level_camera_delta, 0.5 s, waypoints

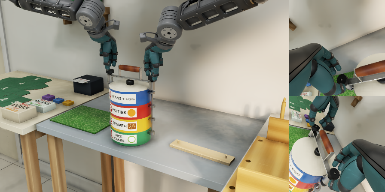R 27 276 1015, -2 99 12, -27 -12 95, 31, tips 15 24 124, 24 70 125, 6 70 125, -10 40 65. L -125 263 1107, 1 100 5, -21 5 -98, 31, tips 16 -24 125, 23 -71 126, 6 -70 125, -10 -40 65. Base. Camera 1294, 0 33 95, 100 0 0

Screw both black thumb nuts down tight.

R501506502500440502499t500500500i500500500m500500500r500500502 L501518500509440501499t499500500i500501500m500501500r500500500 B500500500
